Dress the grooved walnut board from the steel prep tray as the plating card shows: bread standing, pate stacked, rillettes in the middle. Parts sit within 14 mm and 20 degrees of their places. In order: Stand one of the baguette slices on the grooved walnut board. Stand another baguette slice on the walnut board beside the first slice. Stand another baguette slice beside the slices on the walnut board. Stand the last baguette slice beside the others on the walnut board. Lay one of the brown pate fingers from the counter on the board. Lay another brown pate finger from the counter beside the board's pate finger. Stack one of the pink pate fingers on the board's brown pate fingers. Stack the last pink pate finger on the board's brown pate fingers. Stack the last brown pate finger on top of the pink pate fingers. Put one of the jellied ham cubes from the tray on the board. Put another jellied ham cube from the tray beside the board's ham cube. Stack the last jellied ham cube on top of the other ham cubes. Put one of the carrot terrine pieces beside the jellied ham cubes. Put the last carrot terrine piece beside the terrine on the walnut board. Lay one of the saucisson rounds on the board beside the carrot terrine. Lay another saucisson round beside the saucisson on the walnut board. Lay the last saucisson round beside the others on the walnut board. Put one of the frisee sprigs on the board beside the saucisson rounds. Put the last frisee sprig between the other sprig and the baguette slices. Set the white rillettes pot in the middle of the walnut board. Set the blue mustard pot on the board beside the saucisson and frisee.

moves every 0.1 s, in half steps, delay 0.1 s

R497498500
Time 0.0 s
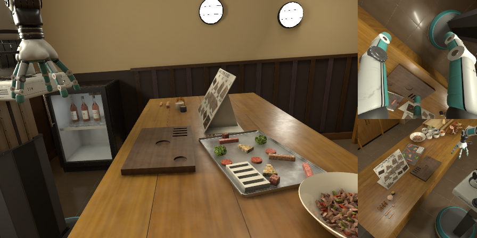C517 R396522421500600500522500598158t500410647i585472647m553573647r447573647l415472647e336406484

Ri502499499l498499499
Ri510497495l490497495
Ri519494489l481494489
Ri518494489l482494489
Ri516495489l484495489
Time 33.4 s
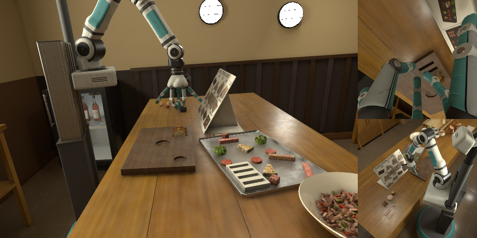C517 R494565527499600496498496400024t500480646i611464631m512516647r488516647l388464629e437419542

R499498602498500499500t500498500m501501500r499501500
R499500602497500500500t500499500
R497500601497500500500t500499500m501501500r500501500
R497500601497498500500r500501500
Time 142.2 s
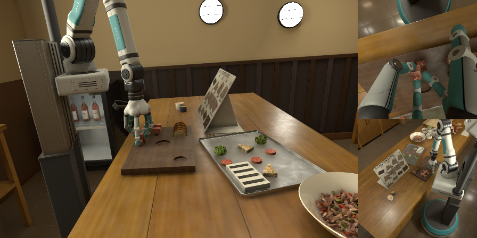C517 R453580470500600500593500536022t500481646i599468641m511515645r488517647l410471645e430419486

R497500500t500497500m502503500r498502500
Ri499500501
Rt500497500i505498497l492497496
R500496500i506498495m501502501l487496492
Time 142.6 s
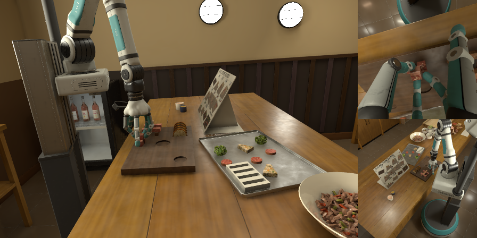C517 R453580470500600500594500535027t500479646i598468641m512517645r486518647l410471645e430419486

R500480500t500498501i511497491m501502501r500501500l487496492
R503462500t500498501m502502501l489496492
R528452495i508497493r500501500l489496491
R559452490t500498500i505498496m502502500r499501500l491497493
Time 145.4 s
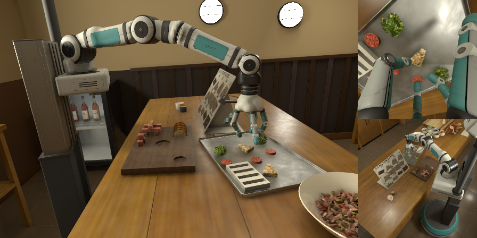C517 R558577451500600500597500526050t500467647i612464630m519526646r481527647l389464631e469478484

hold
hold
R496496502
R496494502
hold
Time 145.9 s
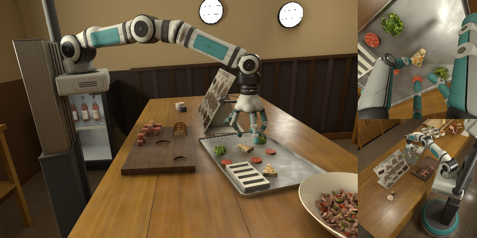C517 R558577451500600500597500526050t500467647i612464630m519526646r481527647l389464631e469478484

hold
hold
R497516500500502500500
R497536500500504500500
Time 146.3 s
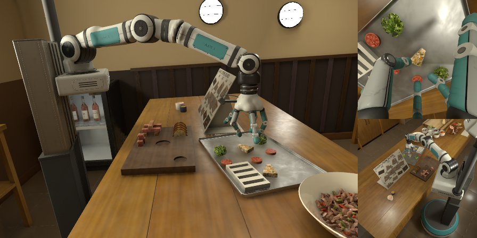C517 R558577451500600500597500526050t500467647i612464630m519526646r481527647l389464631e469477484

R498550499500504500500
R498552499
R496546499500502500500
R496534502t500502500m499499500r501498500
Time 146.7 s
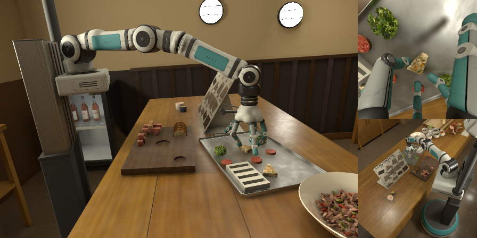C517 R558588451500600500597500523050t500467647i612464630m519526646r481527647l389464631e469487484

R496520502t500505500m497496500r503495500
Rt500508500m495493500r505493500
Rt500510500m494492500r507491500
Rt500505500m497496500r504495500
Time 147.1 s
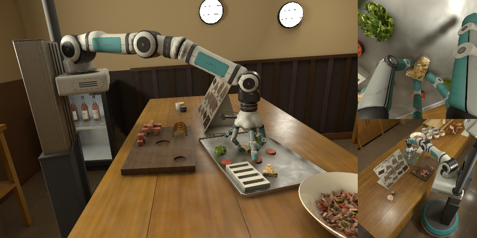C517 R558592451500600500597500523038t500473647i612464630m516522647r484522647l389464631e469492484

R497498500t500505500m497496500r503495499
Rt500503498i501500499m498498498r502497498l499500499
Rt500506497i499500501m497495497r504495497l501501501
Rt500509495i495501504m495493496r505493496l505502504
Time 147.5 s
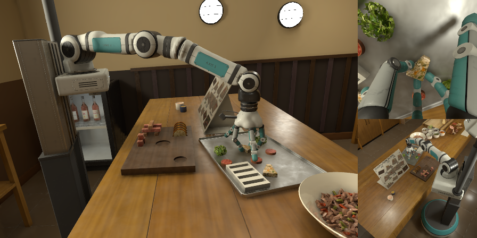C517 R558592451500600500597500523032t500476647i611464631m514520647r486519647l389464631e469492484

Ri493502506r505494496l506502505
Ri493502505l506502505
R496486502i494502505l503501502
R496468502i494502504l502500501
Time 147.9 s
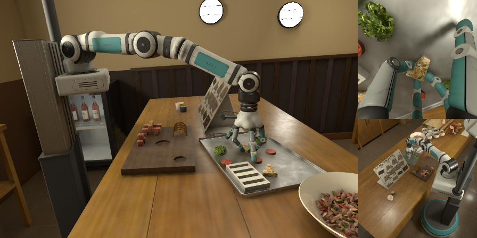C517 R558592451500600500597500523030t500477646i604466637m514519646r486518647l398467639e469492484

R487454501500508500500i494502504
R466448500500520500500i496501503l504501502
R448446500500530500500i496502503r505495497l505502503
R430454499500542500500
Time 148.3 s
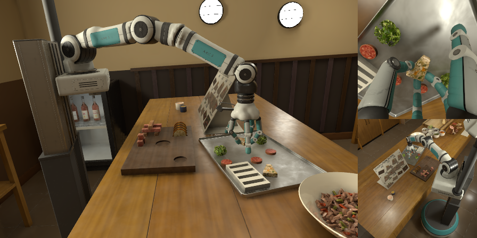C517 R554583450500600500599500513030t500477646i599468641m514519646r486518646l402468641e468479484

R414466500500552500500i501500499l505502503
R404478501500558500500
R400486500502560501500i501499499l504501502
R398492499502560501500i498501501
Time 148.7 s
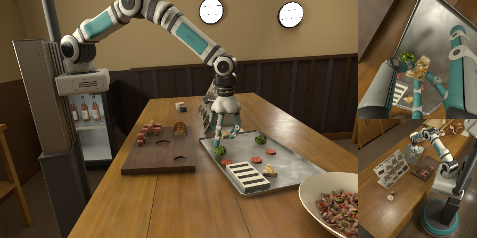C517 R535577450501600500596499473030t500477646i598468641m514519647r487518646l407470644e461455483

R398496499502562501500
R398498499499562502500i497501502l502501501
R398498499499562502500i496501502m494494496
R398498499502562501500
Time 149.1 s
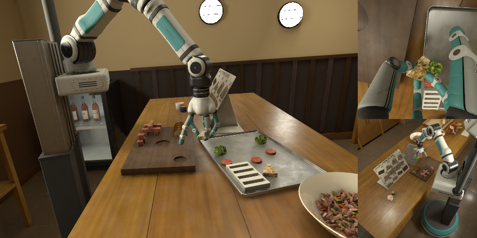C517 R513576450501600499573499432030t500477646i595469643m514519647r487518646l409470645e452441482

R398498499502562501500
R399498497500562500500
R399498497500562500500i498500501l501500500
R401498498502560501500
